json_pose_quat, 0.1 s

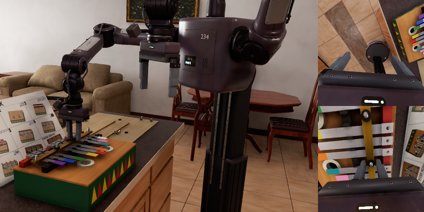R 515 -272 142, 0 0 -100, 54 -84 0, 28. L 477 186 411, 0 0 -100, 0 -100 0, 110. Base. Camera 956 774 548, -62 -75 -24, -78 63 5
{"right": {"position": [0.515, -0.272, 0.142], "rotation": [0.001, 0.960, 0.280, 0.000], "gripper": 0.028}, "left": {"position": [0.477, 0.186, 0.411], "rotation": [0.001, -1.000, 0.000, 0.001], "gripper": 0.110}, "base": [0.000, 0.000, 0.000]}

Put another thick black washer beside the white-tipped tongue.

{"right": {"position": [0.515, -0.273, 0.154]}, "left": {"rotation": [0.000, -1.000, 0.000, 0.001]}}
